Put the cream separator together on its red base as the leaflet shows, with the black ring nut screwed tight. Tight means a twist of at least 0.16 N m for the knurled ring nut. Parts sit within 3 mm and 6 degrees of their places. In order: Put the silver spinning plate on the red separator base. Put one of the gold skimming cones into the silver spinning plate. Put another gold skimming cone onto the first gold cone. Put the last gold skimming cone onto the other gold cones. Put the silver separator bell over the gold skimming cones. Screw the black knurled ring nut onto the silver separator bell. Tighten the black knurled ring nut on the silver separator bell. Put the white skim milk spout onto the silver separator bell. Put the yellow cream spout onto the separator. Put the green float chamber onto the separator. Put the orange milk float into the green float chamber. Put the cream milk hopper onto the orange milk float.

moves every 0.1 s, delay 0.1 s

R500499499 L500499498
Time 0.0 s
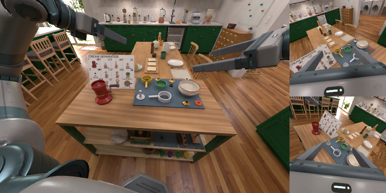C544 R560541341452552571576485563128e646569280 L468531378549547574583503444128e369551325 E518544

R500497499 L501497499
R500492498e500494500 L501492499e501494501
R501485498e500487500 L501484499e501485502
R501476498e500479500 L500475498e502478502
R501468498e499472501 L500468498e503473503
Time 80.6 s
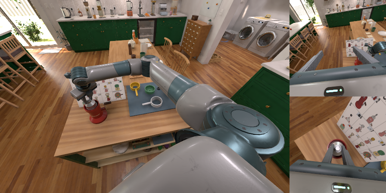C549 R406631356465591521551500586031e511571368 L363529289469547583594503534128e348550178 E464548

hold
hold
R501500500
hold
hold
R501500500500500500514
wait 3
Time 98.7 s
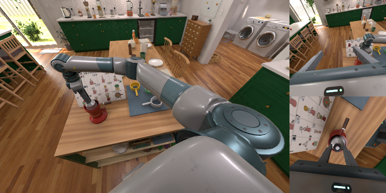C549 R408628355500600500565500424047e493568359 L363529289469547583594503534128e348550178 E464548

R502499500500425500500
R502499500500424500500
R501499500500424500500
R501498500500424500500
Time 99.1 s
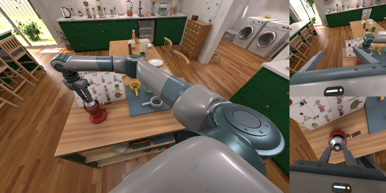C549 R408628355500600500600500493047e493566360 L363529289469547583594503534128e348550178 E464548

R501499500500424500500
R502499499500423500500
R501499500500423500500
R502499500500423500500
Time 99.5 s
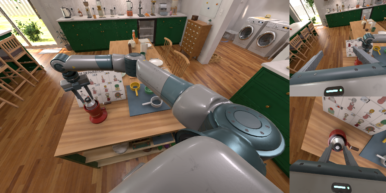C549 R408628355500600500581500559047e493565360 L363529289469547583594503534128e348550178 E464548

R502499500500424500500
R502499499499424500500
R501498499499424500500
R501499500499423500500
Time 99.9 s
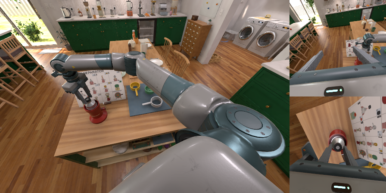C549 R408628355501600500512500599047e493563360 L363529289469547583594503534128e348550178 E464548

R501499500500423500500
R501499500500423501500
R501498499500423501500
R502498500500424500500
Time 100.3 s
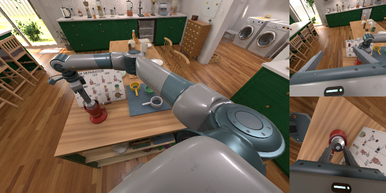C549 R408628356501600500436500577047e493561360 L363529289469547583594503534128e348550178 E464548

R502499500500424500500
R502499500500424500500
R501499500500423500500
R501499500500423500500
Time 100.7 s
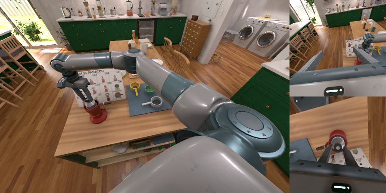C549 R408628356500600500400500506047e493560360 L363529289469547583594503534128e348550178 E464548

R501499500500423500500
R502499499500424500500
R502499499500424500500
R502499499500427500500
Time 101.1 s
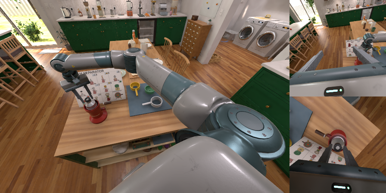C549 R407628356500600500427500431047e493559360 L363529289469547583594503534128e348550178 E464548

R501499500500446500500
R501499500500468500500
hold
hold
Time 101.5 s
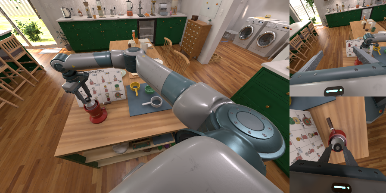C549 R407628356500600500484500401047e493559360 L363529289469547583594503534128e348550178 E464548

hold
R502499500500500500460
R502499500500500500460
R502499499500500500465
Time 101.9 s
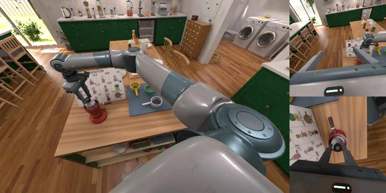C549 R407628356500600500487500401035e493559360 L363529289469547583594503534128e348550178 E464548

hold
R502499499500504500500
R502499500500523500500
R502499500500545500500
R502499500500563500500
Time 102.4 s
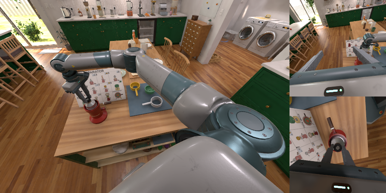C549 R407628356500600500469500405035e493559360 L363529289469547583594503534128e348550178 E464548

R502499500500572500500
R502499499500575500500
R502499499500576500500
R502499499500577500500
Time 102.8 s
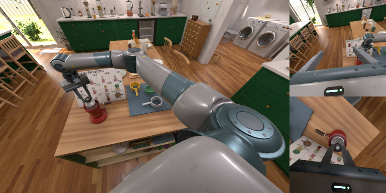C549 R407628356500600500417500445035e493559360 L363529289469547583594503534128e348550178 E464548

R502499499500577500500
R502499499500577500500
R502499499500577500500e495507497
R502499499500577500500
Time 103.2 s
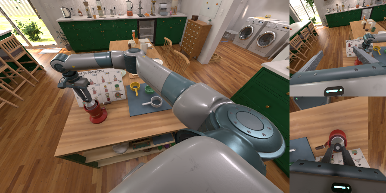C549 R407628356500600501405500533035e493560360 L363529289469547583594503534128e348550178 E464548

R502499499499577500500
R502499499499577500500
R502499499499577500500
R502499499499577500500
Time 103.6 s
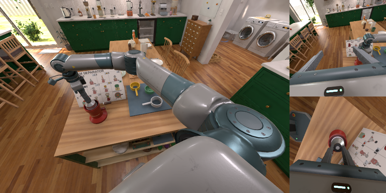C549 R407628356500600500450500587035e493562360 L363529289469547583594503534128e348549177 E464548

R502499499499577500500
R502499499499577500500
R502499499499577500500
R502499499499577500500
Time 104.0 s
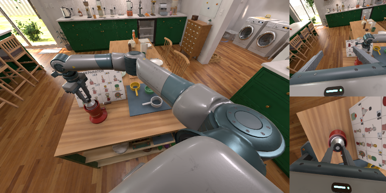C549 R407628356500600500539500592035e493563360 L363529289469547583594503534128e348549178 E464548

R502499499499577500500
R502499499499577500500
R502499499500577500500
R502499499500577500500
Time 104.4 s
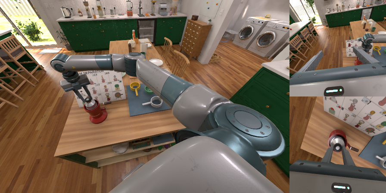C549 R408628356500600500594500535035e493564359 L363529289469547583594503534128e348549178 E464548

R501499499500577500500
R501499499500577501500
R501499499500577501500
R502499499500577501500e497512497
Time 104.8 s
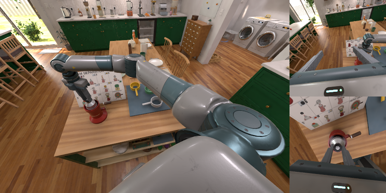C549 R407628356500600500589500455035e493566359 L363529289469547583594503534128e348549178 E464548

R502499499500573501500
R502499499500554500500
R501499499500532500500
hold
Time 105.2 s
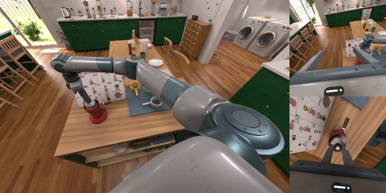C549 R407629355500600500545500411035e493569359 L363529289469547583594503534128e348550177 E464548

hold
hold
hold
R502498500500500500512
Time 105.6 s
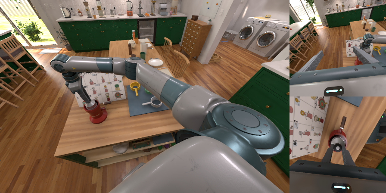C549 R407629356500600500541500409035e492569358 L363529289469547583594503534128e348550177 E464548

hold
hold
R502499500
R502499500500496501500
R502499500500477501500
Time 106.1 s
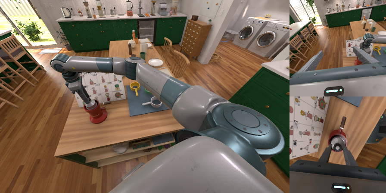C549 R407628356500600500541500409047e492569359 L363529289469547583594503534128e348550178 E464548

R502499499500455501500
R501499499500437500500
R501499499500428500500
R501499500500425500500
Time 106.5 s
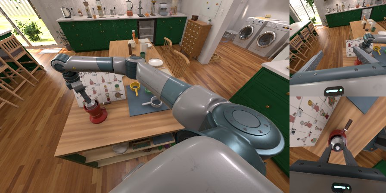C549 R407628355500600500577500436047e493568359 L363529289469547583594503534128e348550178 E464548

R502499500500424500500
R502499500500424500500
R502499500500423500500
R502499500500423500500
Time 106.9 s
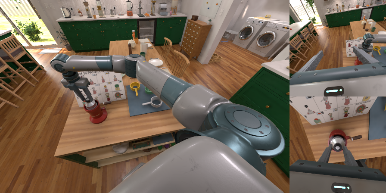C549 R407628356500600500599500511047e493565359 L363529289469547583594503534128e348550178 E464548

R501499499500423501500
R501499500500423501500
R502499500500423500500
R502498500500423500500
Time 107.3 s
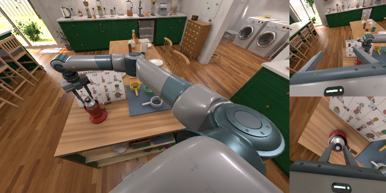C549 R407629356500600500560500580047e493564360 L363529289469547583594503534128e348550178 E464548

R502498500500424500500
R501499499500424500500
R502499500500424500500
R501499500500423500500
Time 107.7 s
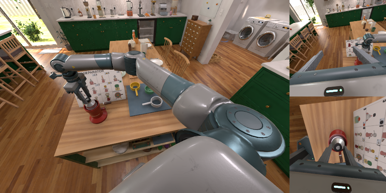C549 R407628356500600500483500599047e493562360 L363529289469547583594503534128e348550178 E464548

R502499500500423500500
R502499500500423500500
R502499499500423500500
R501499500500423500500
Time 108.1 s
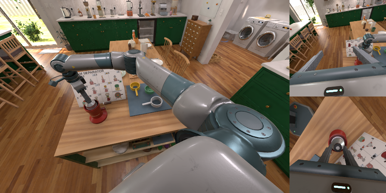C549 R408629356500600500416500555047e493561360 L363529289469547583594503534128e348550178 E464548

R501499500500423500500
R501499500500423500500
R502499499500424500500
R502499499500424500500
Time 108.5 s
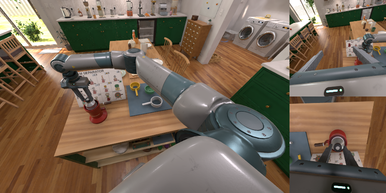C549 R407629356500600500401500486047e493560360 L363529289469547583594503534128e348550178 E464548

R502499500500424500500
R502499500500423500500
R502499500500427500500
R501499500500446500500
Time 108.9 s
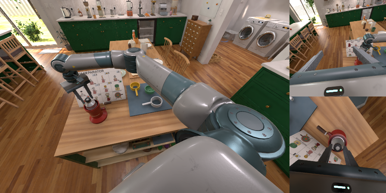C549 R407629356500600500451500413047e493559360 L363529289469547583594503534128e348550178 E464548

R501499500500468500500
hold
hold
R502498499
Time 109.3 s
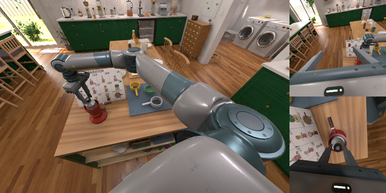C549 R407629356500600500486500401047e493559360 L363529289469547583594503534128e348550178 E464548

R502498499501500500460
R502498499501500500460
R502499500500500500464
hold
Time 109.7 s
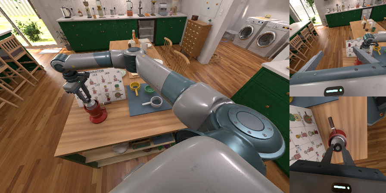C549 R407628356500600500486500401035e493559360 L363529289469547583594503534128e348550178 E464548

R501499500500504500500
R502499500500523500500
R502499499500545500500
R502499499500563500500
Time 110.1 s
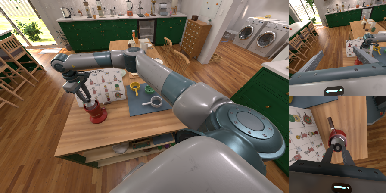C549 R407628356500600500476500403035e493559360 L363529289469547583594503534128e348550178 E464548

R502499499500572500500
R502499500500575500500
R502499500500576500500
R502499500500577500500
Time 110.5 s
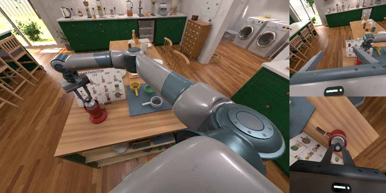C549 R407628356500600500422500437035e493559360 L363529289469547583594503534128e348550178 E464548

R502499500500577500500
R502499499500577500500e495508497
R502499499500577499500
R502499499500577499500
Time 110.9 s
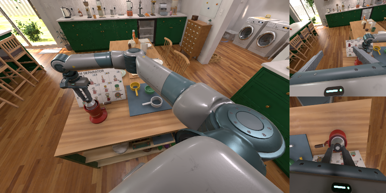C549 R407629356500600500401500513035e493560360 L363529289469547583594503534128e348550178 E464548

R502499499500577500500
R502499499500577500500
R502499499500577500500
R502499499499577500500
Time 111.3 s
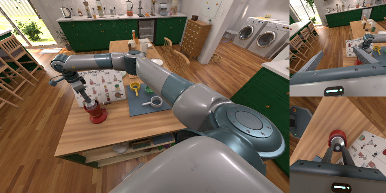C549 R407629356500600501450499587035e493562360 L363529289469547583594503534128e348550177 E464548

R502499499499577500500
R502499499499577500500
R502499499499577500500
R502499499499577500500
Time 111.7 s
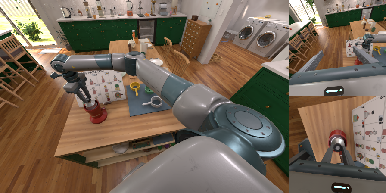C549 R407629356500600500520500598035e493563360 L363529289469547583594503534128e348550177 E464548

R502499499499577500500
R502499499500577500500
R502499499500577500500
R502499499500577500500
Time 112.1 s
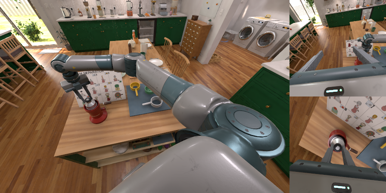C549 R407629356500600500590500544035e493565359 L363529289469547583594503534128e348550177 E464548

R502499499500577501500
R502499499500577501500
R502499499500577501500
R501499499500577500500
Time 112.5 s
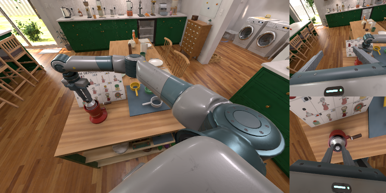C549 R408629356500600500597500474035e493566359 L363529289469547583594503534128e348550177 E464548

R501499499500573500500
R501499499500554500500
hold
hold
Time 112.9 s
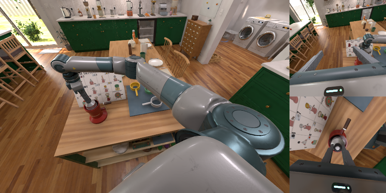C549 R407629356500600500551500414035e493568359 L363529289469547583594503534128e348550177 E464548

R502499499500505500500
hold
hold
hold
